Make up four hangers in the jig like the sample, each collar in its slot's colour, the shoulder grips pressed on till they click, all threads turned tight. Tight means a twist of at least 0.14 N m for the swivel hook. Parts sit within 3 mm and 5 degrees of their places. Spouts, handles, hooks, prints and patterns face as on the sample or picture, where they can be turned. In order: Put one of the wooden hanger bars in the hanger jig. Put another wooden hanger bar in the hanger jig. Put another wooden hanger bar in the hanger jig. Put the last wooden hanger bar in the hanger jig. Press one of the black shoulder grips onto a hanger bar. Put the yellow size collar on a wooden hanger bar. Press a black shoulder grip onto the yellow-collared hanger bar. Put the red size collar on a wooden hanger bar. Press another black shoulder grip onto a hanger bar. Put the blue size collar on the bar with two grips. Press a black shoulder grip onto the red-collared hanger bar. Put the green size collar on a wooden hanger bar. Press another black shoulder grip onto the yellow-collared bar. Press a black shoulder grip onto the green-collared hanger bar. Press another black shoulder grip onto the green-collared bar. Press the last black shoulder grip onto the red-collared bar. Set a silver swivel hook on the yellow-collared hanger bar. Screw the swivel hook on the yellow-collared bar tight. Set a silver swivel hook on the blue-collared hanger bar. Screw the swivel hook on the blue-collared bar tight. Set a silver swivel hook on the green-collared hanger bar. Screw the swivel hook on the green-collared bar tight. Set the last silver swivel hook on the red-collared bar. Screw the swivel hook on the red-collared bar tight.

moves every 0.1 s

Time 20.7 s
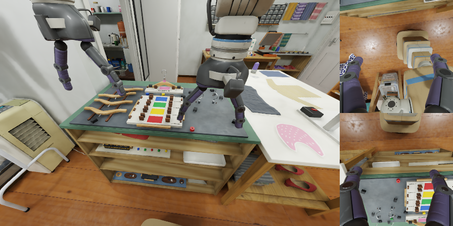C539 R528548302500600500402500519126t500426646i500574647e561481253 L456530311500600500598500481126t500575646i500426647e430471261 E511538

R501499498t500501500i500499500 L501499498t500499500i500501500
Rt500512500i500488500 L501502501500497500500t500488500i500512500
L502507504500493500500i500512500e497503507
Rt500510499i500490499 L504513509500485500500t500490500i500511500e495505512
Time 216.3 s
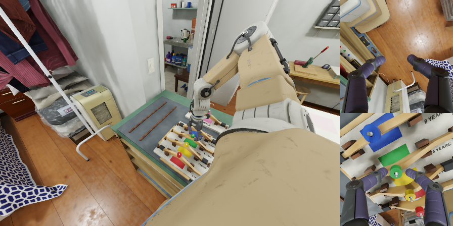C543 R537636346499600499541499409034t500475646i500525647e568519347 L394604240500600500409500458041t500529646i500471646e386519189 E452543

R500491499t500498501i500501500
R503483499
R517475500501498499500
R534472502502497498500e529478480
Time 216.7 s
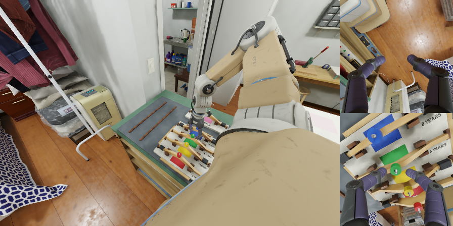C543 R539630346499600500542500409036t500473646i500526647e573516344 L394604239500600500409500458041t500529646i500471646e386519189 E452543

R551479503502495497500e532476476
R561490503503493497500e526478476
R565497504503492496500e519482479
R567501503503492496500e514484481
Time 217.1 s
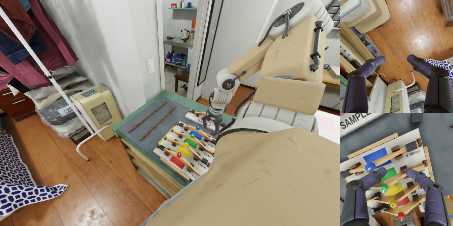C543 R561625349503600503550502413036t500473646i500526647e584507334 L394604240500600500409500458041t500529646i500471646e386519190 E452543

R568503503503492496500
R568504503504492496500
R567505503504492495500
R566506503503492495500
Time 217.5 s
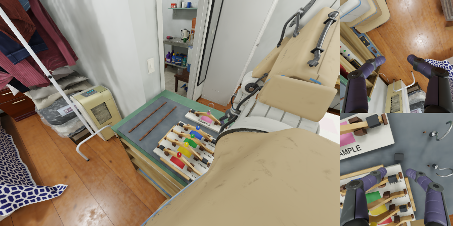C543 R589627351507599509560503420036t500473646i500526647e589504329 L394603240500600500409500458041t500529646i500471646e386519190 E452543

R566508503503492495500
R565510504503492496500
R563512503503492496500
R563514504503493495500
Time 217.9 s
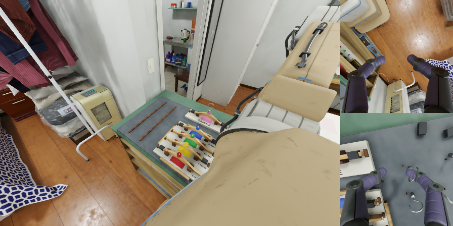C543 R616632353511599513569502427036t500473646i500526647e594510328 L394603240500600500409500458041t500529646i500471646e386519190 E452543

R560518504503493495500
R554521503503494496500
R538520502502496497500
R520516502502498498500
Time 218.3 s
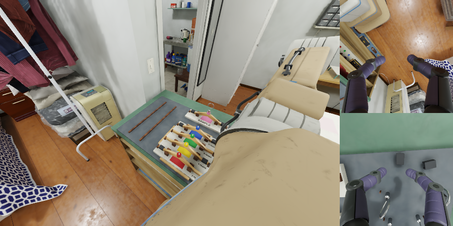C543 R637640355514597517575500434036t500473646i500526647e598525330 L394603240500600500409500458041t500529646i500471646e385519189 E452543

R507509500
hold
hold
hold
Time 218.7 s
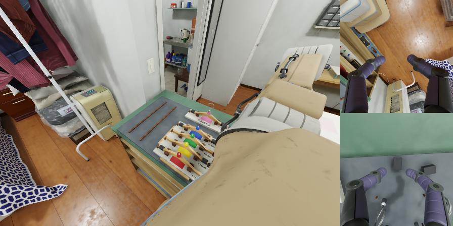C543 R639643356515597518575500434036t500473646i500526647e599528331 L394603240500600500409500458041t500529646i500471646e386519189 E452543

R503504499
R505510500
R505517501
R504520502500500499500
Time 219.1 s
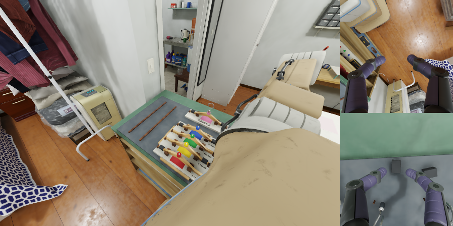C543 R641647356515597518575500434036t500473646i500526647e599533331 L394603240500600500409500458041t500529646i500471646e386519190 E452543

R503516502
R502510500
R501504499
hold
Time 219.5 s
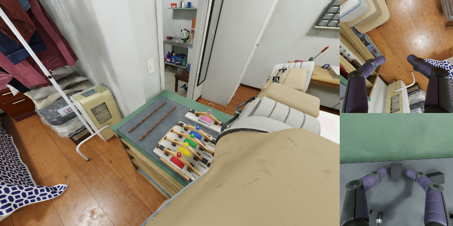C543 R641653357516597518575500434036t500473646i500526647e598539332 L394603240500600500409500458041t500529646i500471646e386519189 E452543

hold
hold
Rt500513500i500488500
R501499499
Rt500506499i500495499
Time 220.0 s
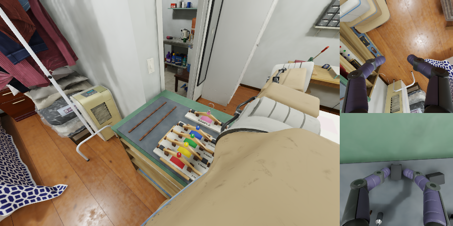C543 R642653357516597518575500434019t500483647i500518647e599540332 L394603240500600500409500458041t500529646i500471646e386519189 E452543

Rt500509496i500486495
Rt500518492i500474488
Rt500526486i500463479
Rt500531482i500457472
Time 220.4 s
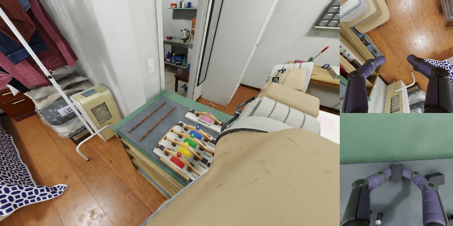C543 R642653357516597518575500434014t500485645i500516646e598540332 L394603240500600500409500458041t500529646i500471646e386519189 E452543

Ri500458472
Rt500529483
hold
Rt500529483i500457472
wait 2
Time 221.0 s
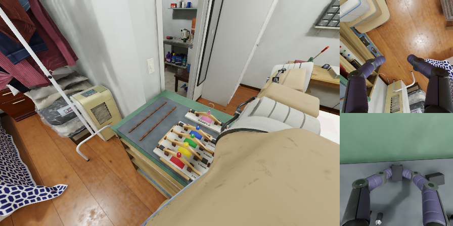C543 R642653357516597518575500434014t500486645i500516646e599540332 L394603240500600500409500458041t500529646i500471646e386519189 E452543

Re503499497 Le500501502
hold
R499499499
Re503499497 Le500501501
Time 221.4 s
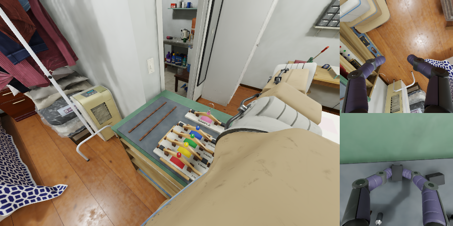C543 R642653357516597518575500434014t500486645i500516646e599540331 L394604240500600500409500458041t500529646i500471646e385519190 E452543

hold
R499496498e506495495
R500489497501501501500 Le501497502
R499477495504502504500
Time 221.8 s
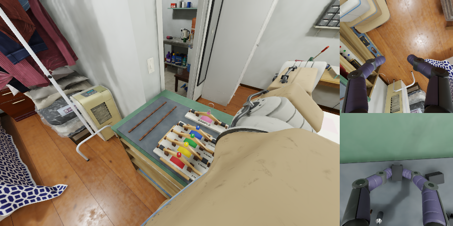C543 R642652357516597518575500434014t500486645i500516646e601537329 L394603239500600499409500458041t500529646i500471646e386519189 E452543

R496459489512504511500
R489448483519506519500
R478444480522510524500e528460443
R466451480520513528500e529468430
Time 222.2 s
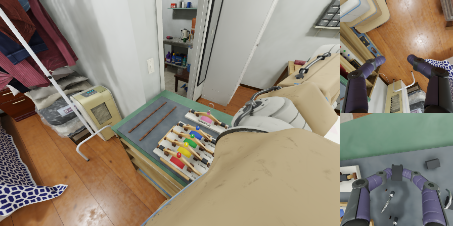C543 R637634352498592539565530431014t500486645i500516646e609522315 L394604239500600499409500458041t500529646i500471646e386519189 E452543

R455461482516514530500e524479427
R448469486510513530500e514488442
R442477491504511529500
R439482493498509529500
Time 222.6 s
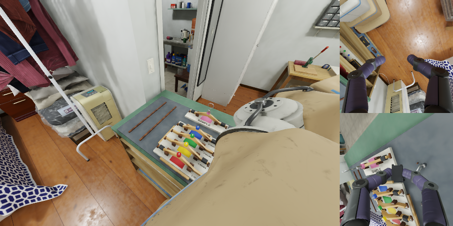C543 R616620348473579555533562428014t500486645i500516646e615514292 L393604240500600500409500458041t500529646i500471646e386519191 E452543

R437487495493508528500e498494500
R437491496488507526500
R437495497482505523500
R438498498478504520500
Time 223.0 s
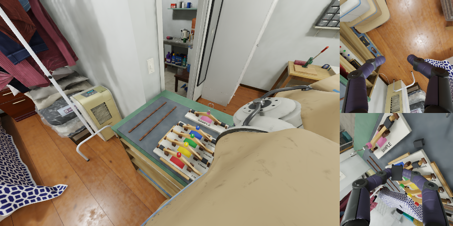C543 R590617346451573547502556417014t500486645i500516646e614512295 L394604240500600500409500458041t500529646i500471646e386519190 E452543

R437500498474503517500
R438501498472502513500i500457471
R438503498469501509500
R437505498467501504500
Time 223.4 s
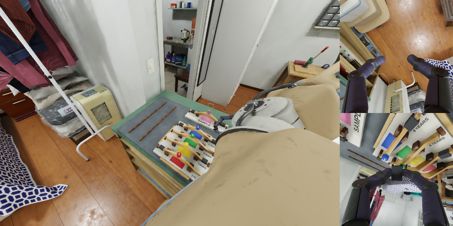C543 R563618345438576519491518402014t500486645i500516646e609511309 L394604240500600500409500458041t500529646i500471646e386519190 E452543

R438506498466501498500
R436508499466502492500e482526543
R438510500469504486500e480542544
R437511500472505481500e472560548
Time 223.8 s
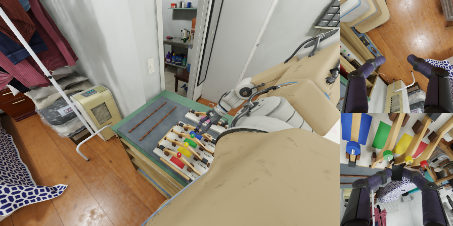C543 R538623344445582483487472405014t500486645i500516646e601522326 L394604240500600500409500458041t500529646i500471646e386519190 E452543

R439512501478507476500
R443512502484509474500e441583545
R452513502492509473500e428565537
R456512502498508473500e418538532
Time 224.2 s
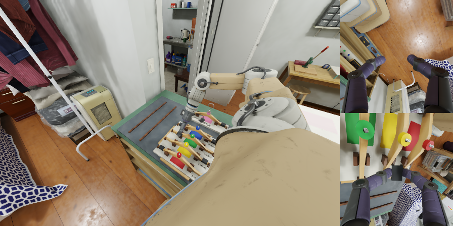C543 R515629344472590466463457417014t500486645i500516646e580551343 L394604239500600500409500458041t500529646i500471646e386519189 E452543

R461513503503507472500e413508526
R465516507510507470500e402488521
R472516513515505470500e402480509
R484511513515503476500e423483499
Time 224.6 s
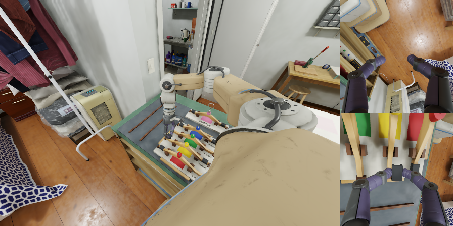C543 R502636347507597476443484419014t500486645i500516646e544550351 L394604239500600500409500458041t500529646i500471646e386518189 E452543

R495506509511502485500e453491495
R501502504
Rt500529484i500456470
hold
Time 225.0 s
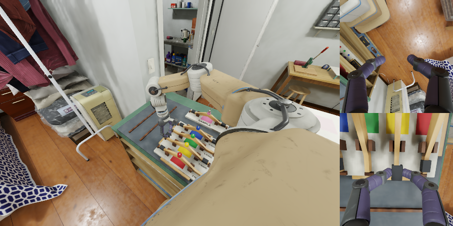C543 R501638350519597485441499420014t500486645i500516646e534548350 L395604239500600500409500458041t500529646i500471646e387518189 E452543

hold
hold
hold
R501499498
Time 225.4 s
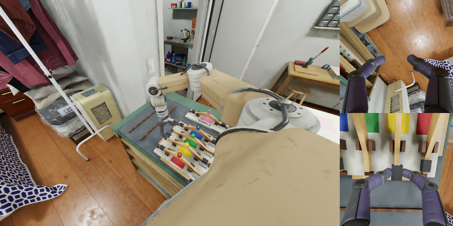C543 R501638350519597485441499419014t500486645i500516646e533548350 L394604239500600500409500458041t500529646i500471646e387518189 E452543

hold
hold
R503504498
R505509497500499501500e500502500
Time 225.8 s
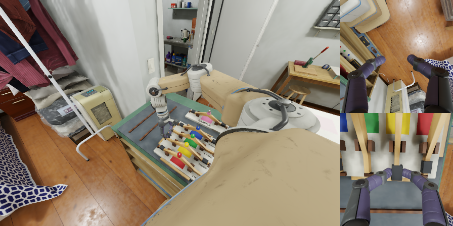C543 R502640350519597485441499419014t500486645i500516646e534548350 L394604239500600500409500458041t500529646i500471646e387518189 E452543

R505514496e500502499
R504515496e496502499
R503513497e495501498
R502508498e494501499
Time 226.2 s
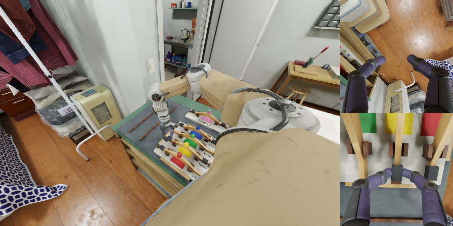C543 R503646349519597485442499419014t500486645i500516646e533549350 L394604239500600500409500458041t500529646i500471646e387519189 E452543

hold
R501500499
hold
hold
R501502498
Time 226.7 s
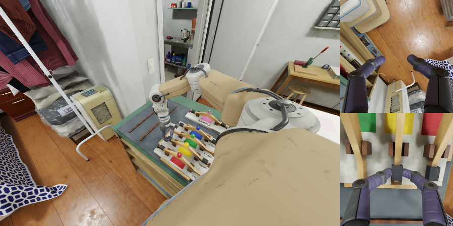C543 R503647349519597485442499419014t500486645i500516646e533549350 L394604239500600500409500458041t500529646i500471646e387518189 E452543

R501505498t500530483i500455468
R501507498e493500498
R501508499e492500498
R502510499
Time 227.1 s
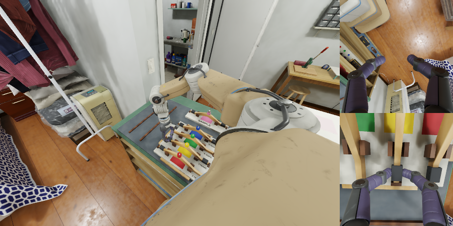C543 R503648350519597485441499419013t500486645i500516645e532549350 L394604240500600500409500458041t500529646i500471646e386519190 E452543

R502512498t500531482i500456471
hold
R502511498
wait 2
R502507499t500517493i500475489
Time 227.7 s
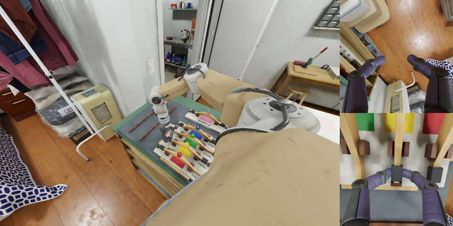C543 R502649350519597485441499419013t500486644i500516645e531549351 L394604240500600500409500458041t500529646i500471646e386519191 E452543

R502503499t500500501i500499500
R501500499t500498500i500501500
R501497499t500496500i500503500
R501496499t500492500i500506501
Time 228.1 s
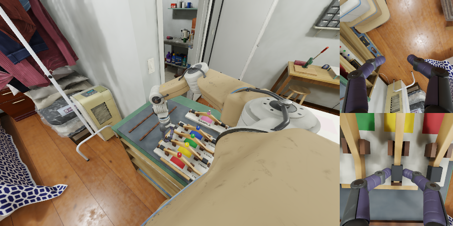C543 R502648349519597485442499419019t500483645i500518645e532548350 L394604240500600500409500458041t500529646i500471646e387519190 E452543

Rt500490501i500508501
Rt500493501
R501498498i500503501
R501497499
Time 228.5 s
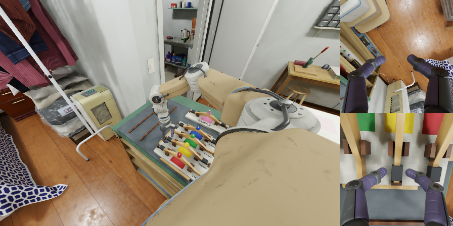C543 R503648349519597485442499419035t500474646i500526646e532548350 L394604239500600500409500458041t500529646i500471646e387518189 E452543

R499492500i500501500
R500483501499500501500
R512469501496500505500
R528459501494499509500e551473508
